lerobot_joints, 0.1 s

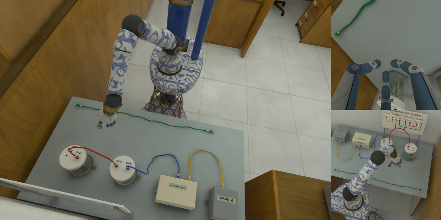R joints 40 42 23 99 -54 41 -18, 524 -276 132, 8 -35 -93, 82 56 -14, 26, tips 0 -21 146, 18 11 147, -18 10 147. Torso joints 572. Base. Camera 951 82 1102, -52 -4 -85, -19 98 7
{"j1.pos": 40.4, "j2.pos": 42.2, "j3.pos": 23.5, "j4.pos": 99.3, "j5.pos": -54.1, "j6.pos": 40.8, "j7.pos": -17.8, "grip.pos": 18, "thumb_x.pos": 0.0, "thumb_y.pos": -21.1, "thumb_z.pos": 146.3, "index_x.pos": 18.1, "index_y.pos": 10.8, "index_z.pos": 146.8, "middle_x.pos": -17.9, "middle_y.pos": 10.2, "middle_z.pos": 146.7, "t1.pos": 572.2, "forward.pos": 0.0, "left.pos": 0.0, "turn_left.pos": 0.0}

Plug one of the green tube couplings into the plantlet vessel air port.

{"j1.pos": 41.7, "j2.pos": 43.3, "j3.pos": 22.0, "j4.pos": 100.7, "j5.pos": -60.8, "j6.pos": 41.5, "j7.pos": -21.9, "grip.pos": 18, "thumb_x.pos": 0.0, "thumb_y.pos": -21.0, "thumb_z.pos": 146.3, "index_x.pos": 18.0, "index_y.pos": 10.6, "index_z.pos": 146.8, "middle_x.pos": -18.2, "middle_y.pos": 10.4, "middle_z.pos": 146.7, "t1.pos": 571.4, "forward.pos": 0.1, "left.pos": 0.0, "turn_left.pos": 0.0}
